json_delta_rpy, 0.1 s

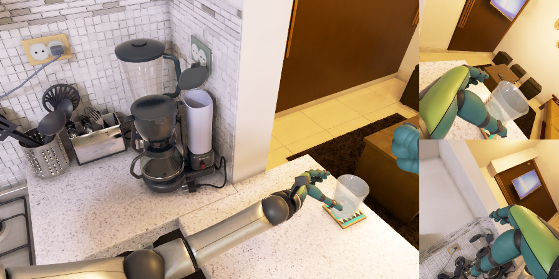R 417 -119 612, -21 96 -18, 87 27 40, 96, tips 15 -12 123, 21 106 124, 4 106 125, -13 107 122, -28 104 102. L 884 121 99, 78 -53 -34, -57 -82 -1, 96, tips 15 12 123, 21 -105 124, 4 -106 125, -13 -107 122, -28 -101 104. Camera 271 -150 767, 45 62 -64, 81 -59 0

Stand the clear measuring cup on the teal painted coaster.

{"right": {"position": {"x": 0.0, "y": -0.1, "z": 0.0}}, "left": {"position": {"x": -15.2, "y": 9.6, "z": 8.3}, "rotation": {"roll": -0.2, "pitch": -0.1, "yaw": -0.1}}}
